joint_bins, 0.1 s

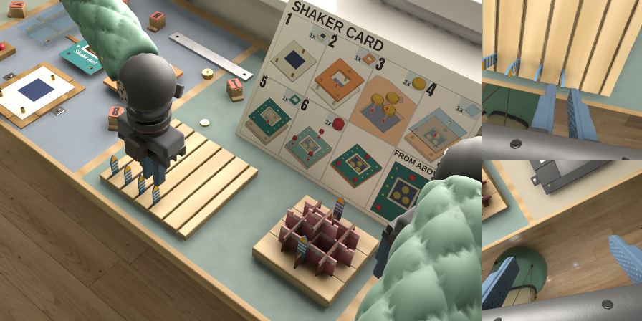R joints -9 117 16 105 117 -88 21, 634 -577 283, 0 0 -100, 0 -100 0, 110. L joints 107 22 -101 119 -79 79 -72, 574 -82 90, 0 1 -100, 24 -97 -1, 16. Torso joints 465. Camera 223 -719 903, 45 52 -73, 79 -61 5

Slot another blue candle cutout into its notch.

128 128 128 128 128 128 128 255 127 128 127 128 127 128 128 36 128
